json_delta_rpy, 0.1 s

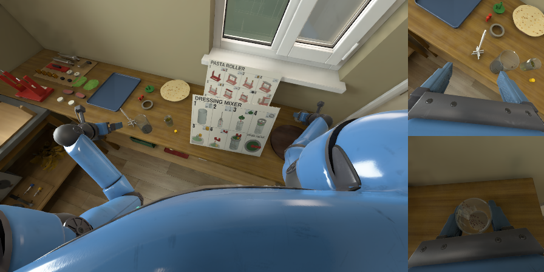R 491 -750 29, 65 -27 -71, -39 -92 0, 52. L 548 362 195, 64 -8 -77, -12 -99 0, 94. Base. Camera 93 -14 782, 45 -10 -89, -22 -98 0

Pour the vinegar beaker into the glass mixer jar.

{"right": {"grip": 0.81}}
